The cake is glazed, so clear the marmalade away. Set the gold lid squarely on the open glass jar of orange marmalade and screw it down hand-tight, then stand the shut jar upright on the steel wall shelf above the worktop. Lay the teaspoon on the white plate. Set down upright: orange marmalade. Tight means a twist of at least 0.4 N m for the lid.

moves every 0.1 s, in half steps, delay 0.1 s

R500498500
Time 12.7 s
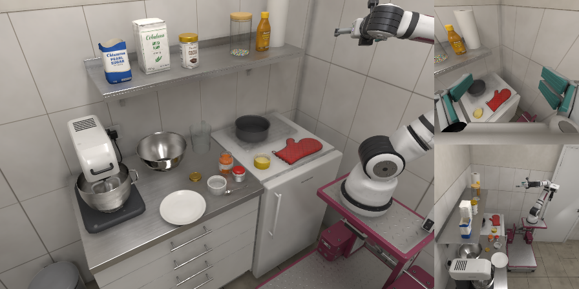C535 R616563498519536591598498481120e686562418

R488510501498500502500
R470528502494498504500e489490523
R452548503490496507500e478482529
R438562504486496509500e465476524
R428572502483496509500
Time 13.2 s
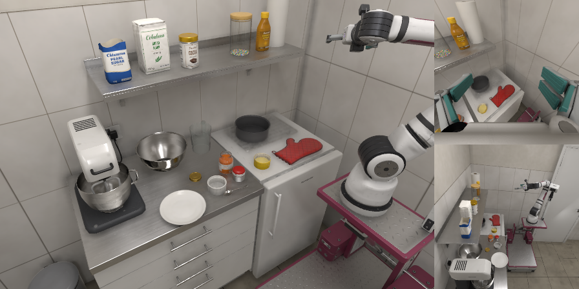C535 R609571499516541590598501482120e684560422

R426574502483496511500
R424574502483496511500
R424574500483496511500
R426574500483496511500
R426574502483494511500
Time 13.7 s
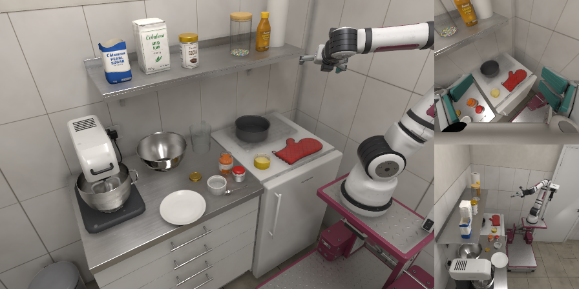C535 R589592499509556582598508484120e670552427

R426574502483494511500
R424574500483496511500
R424574500483496511500
R424574502483496511500
R428572502483496509500
